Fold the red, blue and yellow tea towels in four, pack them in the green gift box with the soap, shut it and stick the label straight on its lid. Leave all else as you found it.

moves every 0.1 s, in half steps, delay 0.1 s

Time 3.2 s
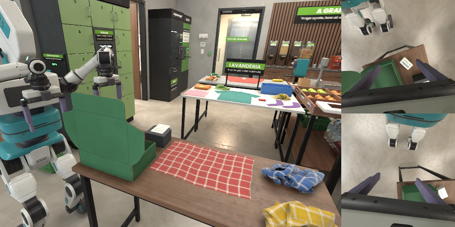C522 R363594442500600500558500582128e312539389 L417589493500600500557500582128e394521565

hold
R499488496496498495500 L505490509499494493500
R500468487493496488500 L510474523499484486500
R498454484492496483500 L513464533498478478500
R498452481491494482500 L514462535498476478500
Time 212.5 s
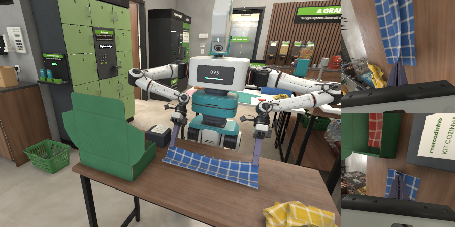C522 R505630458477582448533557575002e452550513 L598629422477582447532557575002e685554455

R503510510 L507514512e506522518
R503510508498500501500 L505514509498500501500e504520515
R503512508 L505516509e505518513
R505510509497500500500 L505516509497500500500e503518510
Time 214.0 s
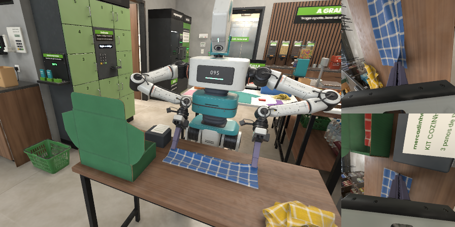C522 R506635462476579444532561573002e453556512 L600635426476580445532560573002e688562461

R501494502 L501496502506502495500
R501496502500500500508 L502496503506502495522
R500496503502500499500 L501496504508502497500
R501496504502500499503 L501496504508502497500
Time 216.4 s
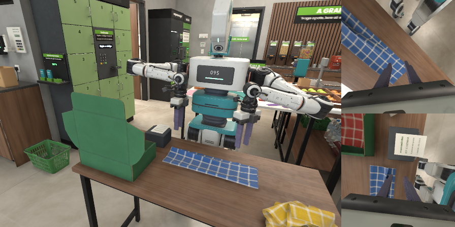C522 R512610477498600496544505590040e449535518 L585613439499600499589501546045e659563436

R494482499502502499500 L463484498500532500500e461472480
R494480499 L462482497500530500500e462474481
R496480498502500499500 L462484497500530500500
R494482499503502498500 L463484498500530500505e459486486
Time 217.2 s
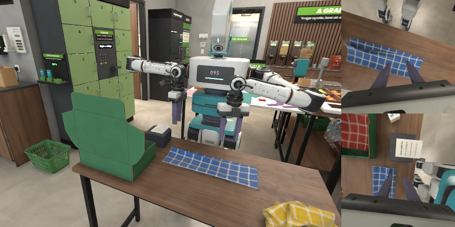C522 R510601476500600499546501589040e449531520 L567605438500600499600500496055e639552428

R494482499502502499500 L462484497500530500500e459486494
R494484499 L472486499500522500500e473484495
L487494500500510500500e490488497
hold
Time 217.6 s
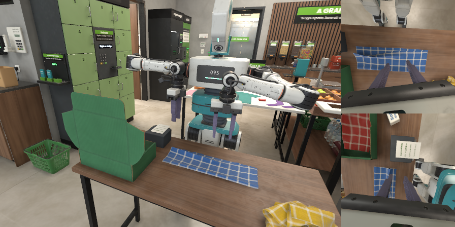C522 R509597476500600500546500589040e448530521 L561602438500600500597500477060e633549427

hold
hold
L489524496500506500500
L479550493500510500500
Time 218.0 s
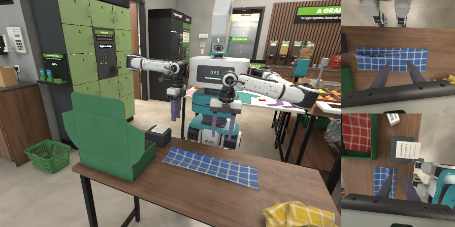C522 R509597476500600500546500589040e448530521 L560603438500600499597500476060e633550427

L475560491500510500500
L475558491500510500500
L477558493500512500500
L477558493500512503500
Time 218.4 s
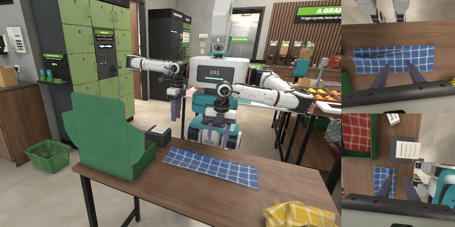C522 R509597476500600500546500589040e448530521 L556614436500600500595500469060e629555427

L477558490500512503500
L478556492500510500500
L486544495
L494532499498502501500
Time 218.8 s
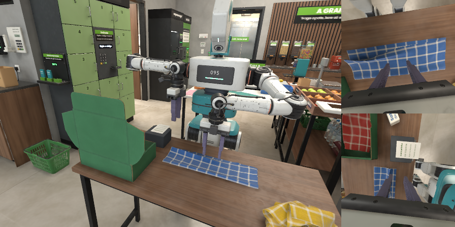C522 R509597476500600500546500589040e448530521 L550628434500600501592500460060e625562429

L500526500
L503526500
L500526500
L500526500
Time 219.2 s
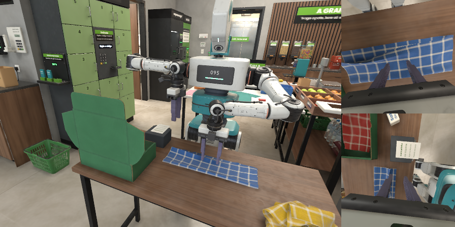C522 R509597476500600500546500589040e448530521 L550634434500600500592500460060e625564429

L500516500
hold
hold
hold
L500502500
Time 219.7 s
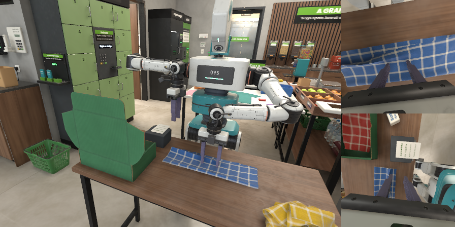C522 R509597476500600500546500589040e448530521 L550637434500600500592500460060e625566430

L500506500
L500508500
L500508500
L500508500
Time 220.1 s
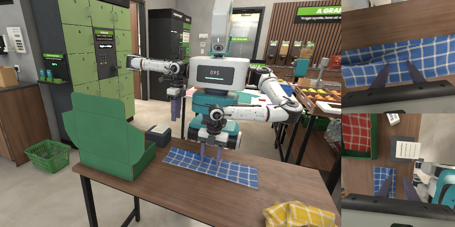C522 R509597476500600500546500589040e448530521 L550639434500600500592500460060e625566430

L500508500
L500508500
L500508500500500500493
hold
hold
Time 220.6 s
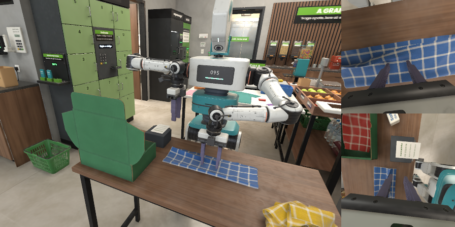C522 R509597476500600500546500589040e448530521 L550639434500600500592500460060e625567430

L500508500500500500504
hold
L501506502
L501506502502500499494
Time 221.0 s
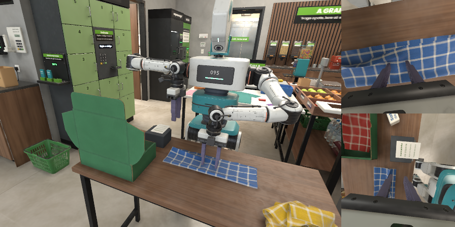C522 R509597476500600500546500589040e448530521 L550639434500600500592500460053e625567430

hold
L500508500500500500493
hold
L503506500500500500493
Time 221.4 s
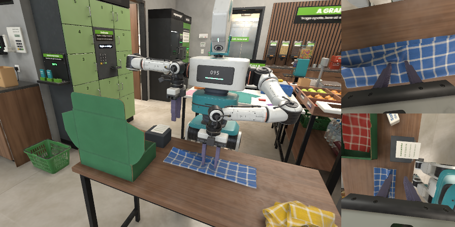C522 R509597476500600500546500589040e448530521 L550639434500600500592500460047e625567430

hold
L501508502500500500493
hold
L501508502502500499493
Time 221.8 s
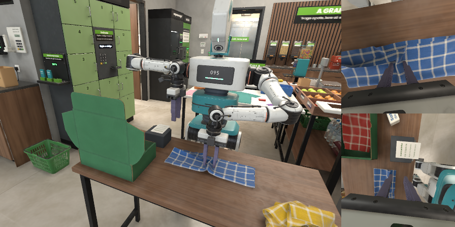C522 R509597476500600500546500589040e448530521 L550639434499600500592500460034e625567430

hold
L503508500500500500493
hold
L503508500500500500493
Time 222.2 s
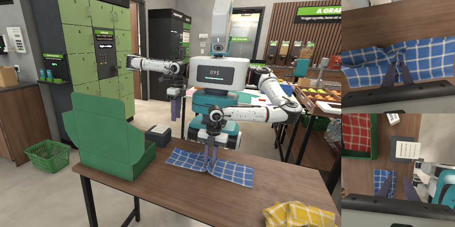C522 R509597476500600500546500589040e448530521 L550639434499600500592501460021e625567430

hold
L503508500502500499494
hold
L503508500500500500494
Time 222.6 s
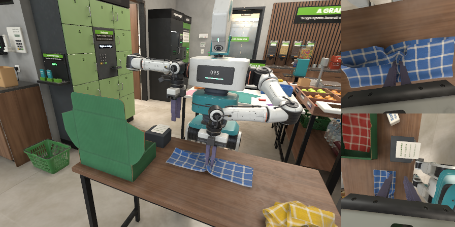C522 R509597476500600500546500589040e448530521 L550639434499600500592501460012e625567430

L503508500500500500494
L503510500500500500495
L503508500500500497495
hold
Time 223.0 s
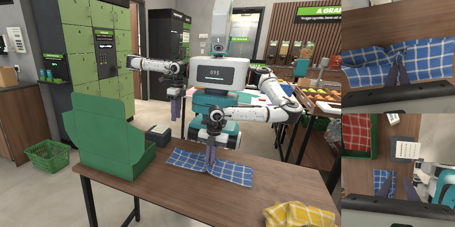C522 R509597476500600500546500589040e448530521 L550639434499600500592501460009e625567430

L500510500500500500500
hold
L503508500
hold
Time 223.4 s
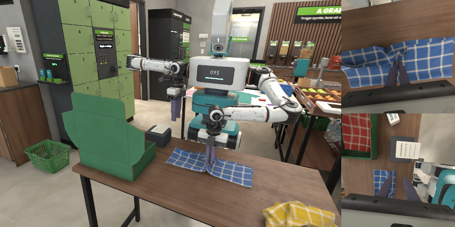C522 R509597476500600500546500589040e448530521 L550639434499600500592501460009e625567430

hold
hold
L500492500
L502482499
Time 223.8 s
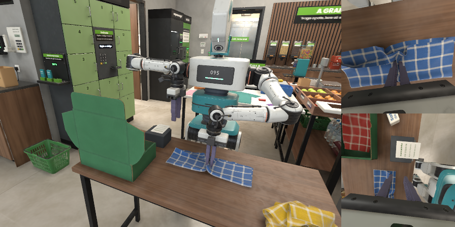C522 R509597476500600500546500589040e448530521 L550639434499600500592501460008e625567430

L500476500502500499500
L500472500
L500470500
L500468500499500498500
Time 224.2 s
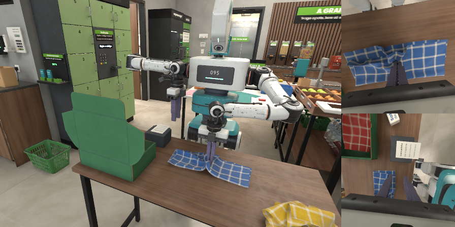C522 R509597476500600500546500589040e448530521 L550634434500600500592500460003e625565430

L499460498
L498450494500502500500
L497446492498504501500
L498446494497504500500
